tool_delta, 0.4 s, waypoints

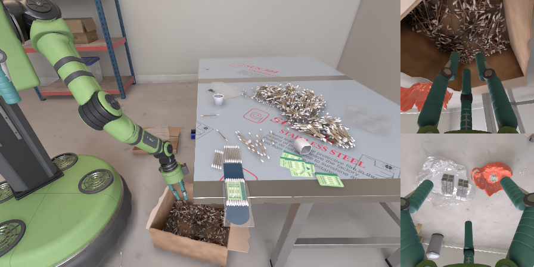R -251 95 163, 0 100 0, 65 0 76, 102. L -95 703 555, 28 94 -20, 32 10 94, 30. Camera 881, -2 57 82, 100 3 0

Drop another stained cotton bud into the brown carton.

R500500500 L471487345496512485500
